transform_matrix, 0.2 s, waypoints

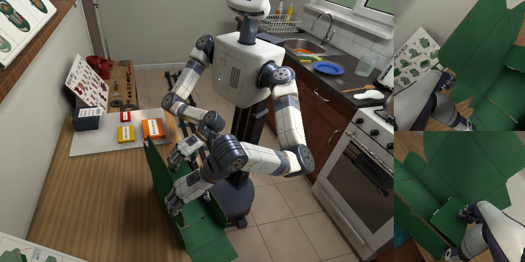R 491 129 935, 24 -11 -96, 97 -1 24, 73, tips 20 1 125, 22 86 126, 3 92 126, -13 91 122, -28 93 108. L 627 341 1060, -7 5 -100, -86 51 9, 91, tips 15 6 125, 21 -100 125, 4 -100 125, -12 -101 122, -28 -99 105. Base. Camera 886 635 1654, -52 -57 -64, -77 64 5
right matrix: 0.034 0.971 0.239 0.491 0.994 -0.007 -0.111 0.129 -0.106 0.241 -0.965 0.935; gripper: 0.073; thumb: 0.020 0.001 0.125; index: 0.022 0.086 0.126; middle: 0.003 0.092 0.126; ring: -0.013 0.091 0.122; little: -0.028 0.093 0.108
left matrix: -0.508 -0.858 -0.073 0.627 -0.861 0.506 0.049 0.341 -0.005 0.088 -0.996 1.060; gripper: 0.091; thumb: 0.015 0.006 0.125; index: 0.021 -0.100 0.125; middle: 0.004 -0.100 0.125; ring: -0.012 -0.101 0.122; little: -0.028 -0.099 0.105
base: 0.000 0.000 0.000

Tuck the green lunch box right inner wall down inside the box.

right matrix: 0.031 0.972 0.232 0.492 0.994 -0.006 -0.106 0.129 -0.102 0.234 -0.967 0.932; gripper: 0.070; thumb: 0.019 0.005 0.124; index: 0.023 0.093 0.125; middle: 0.005 0.091 0.126; ring: -0.013 0.092 0.122
left matrix: -0.508 -0.858 -0.074 0.628 -0.861 0.506 0.049 0.341 -0.004 0.089 -0.996 1.060; little: -0.028 -0.100 0.105
